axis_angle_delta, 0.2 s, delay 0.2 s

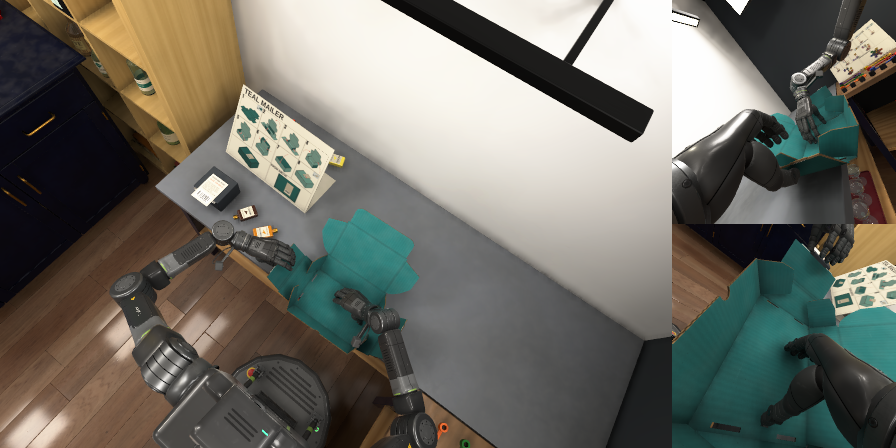R 450 -4 16, 1 2 -100, 11 99 2, 96, tips 15 -12 123, 21 106 124, 4 106 125, -12 107 121, -28 103 103. L 411 250 120, 22 -62 -75, -24 71 -66, 48, tips 15 -14 124, 21 -78 125, 4 -77 125, -12 -78 122, -28 -80 109. Base. Camera 147 -43 1374, 36 18 -91, 61 -79 8

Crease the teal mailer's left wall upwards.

right position: -0.1 -0.2 -0.6; rotation: -0.91 0.41 0.00 1.4; thumb: 0.0 -0.1 0.0; index: 0.0 0.0 0.0; middle: 0.0 -0.3 0.1; ring: 0.0 -0.1 0.0; little: 0.0 0.1 -0.1
left position: 0.9 -7.0 3.8; rotation: 0.93 0.33 -0.18 5.7; gripper: 4.5; thumb: 0.0 -0.4 0.0; index: 0.0 0.0 0.0; middle: 0.0 0.0 0.0; ring: 0.0 0.0 0.0; little: 0.0 0.0 0.0
base: 0.0 0.0 0.0
